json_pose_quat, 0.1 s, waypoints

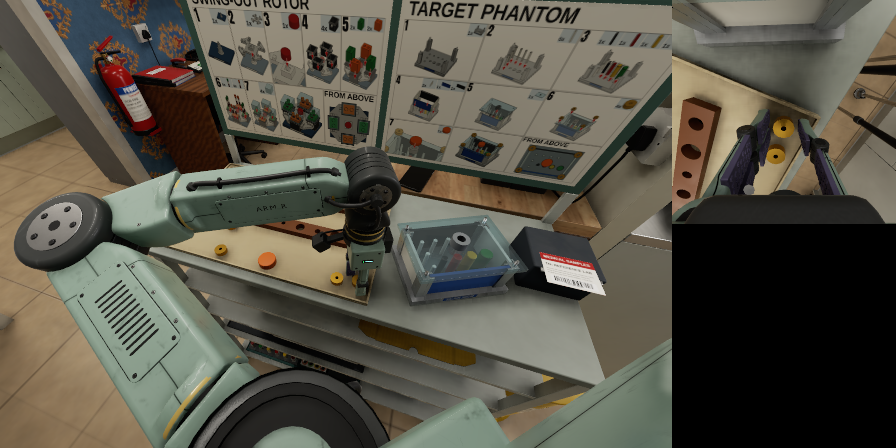R 465 -181 889, 0 0 -100, -95 30 0, 36. Base. Head -23 47. Camera 229 -31 1347, 63 -27 -73, -39 -92 0
{"arm": {"position": [0.465, -0.181, 0.889], "rotation": [0.001, 0.592, -0.806, 0.001], "gripper": 0.036}, "base": [0.000, 0.000, 0.000], "head": [-0.401, 0.821]}

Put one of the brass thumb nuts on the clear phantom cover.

{"arm": {"gripper": 0.015}, "base": [0.000, 0.000, 0.001], "head": [-0.397, 0.820]}
